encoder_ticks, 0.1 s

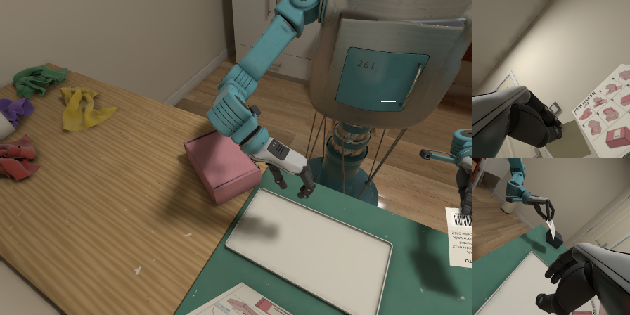R joints 58 29 -28 83 85 -86 -48, 552 -152 153, 3 20 -98, 17 96 21, 30, tips 15 25 124, 21 69 125, 4 70 126. L joints 33 55 -68 126 -68 -64 106, 507 192 160, 92 -10 -39, -39 4 -92, 0, tips 15 -40 124, 21 -49 125, 4 -53 124. Torso joints 272. Base. Camera 919 -118 664, -60 -27 -75, -35 94 -6
2712,2379,1734,2995,3010,1067,1498,30,15,25,124,21,69,125,4,70,126,2421,2678,1279,3483,1272,1324,3254,0,15,-40,124,21,-49,125,4,-53,124,272,0,0,2048

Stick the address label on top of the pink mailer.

2711,2379,1734,2995,3011,1067,1498,30,15,24,124,21,69,125,4,70,126,2448,2585,1248,3482,1282,1305,3171,0,16,-51,120,21,-46,123,4,-51,123,272,0,0,2048
